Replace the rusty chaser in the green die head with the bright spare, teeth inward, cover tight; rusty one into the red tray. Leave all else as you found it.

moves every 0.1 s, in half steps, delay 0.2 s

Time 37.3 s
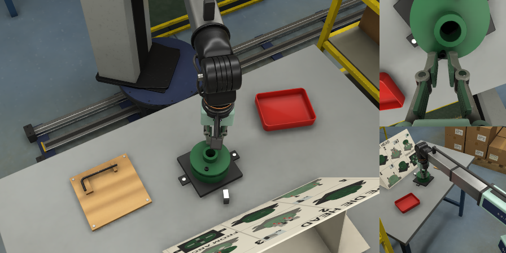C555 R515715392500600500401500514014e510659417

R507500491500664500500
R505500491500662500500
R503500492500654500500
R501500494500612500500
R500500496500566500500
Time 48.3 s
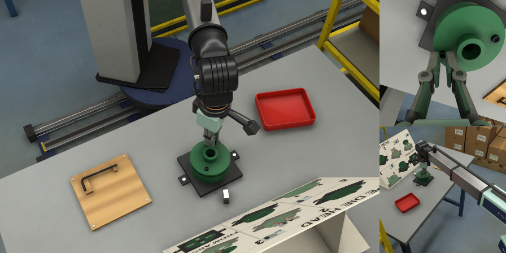C555 R513715391500600500449500414008e509659416

hold
R500498500
R500496500
R500494500
R500492500
hold
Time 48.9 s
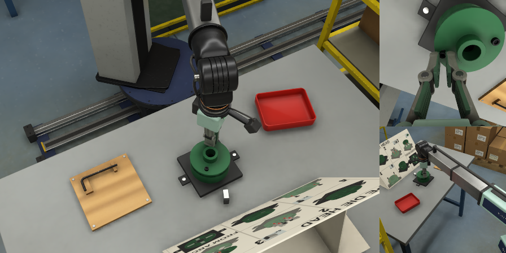C555 R513714391500600500454500411008e509659416

hold
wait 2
R488500501
R476500503500502500500
R462500504
R454500501
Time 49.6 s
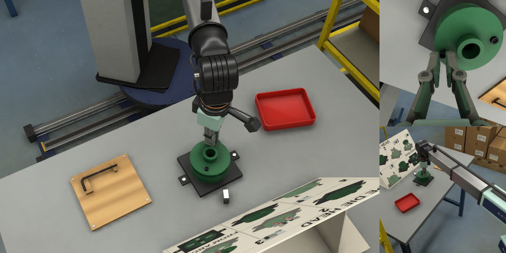C555 R513714391500600500454500411008e509658416

R447500496500502500500
R442500488500504500500
R441500480
R443500472
R446500464500504500500
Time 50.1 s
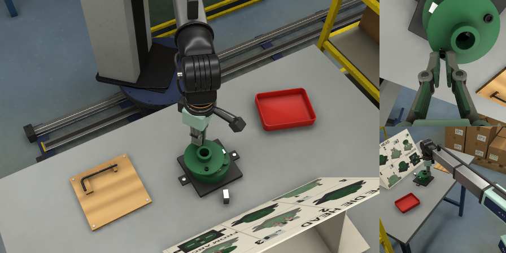C555 R504713391501600500453500412008e501658416

R453500457
R460500452500504500500
R466500447
R476500448500502502500
R482500448500502502500
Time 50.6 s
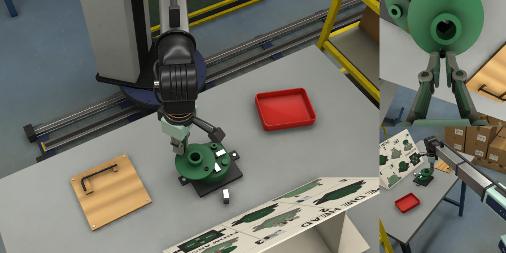C555 R494713384501600500450500413008e492658409

R491502453
R495502458498504500500
R499506472
R500510484
R499514494500500500500
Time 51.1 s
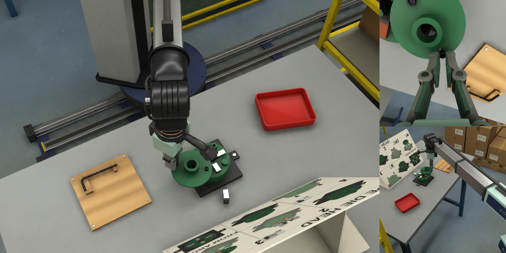C555 R490714374500600500449500414008e489658399

R500512498
hold
R500504500
hold
hold
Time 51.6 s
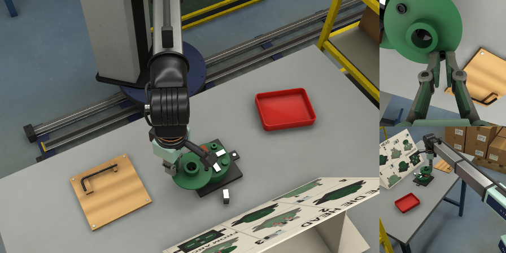C555 R490715372500600500449500414008e489659397

R500500500500500500510
hold
hold
hold
R500496500
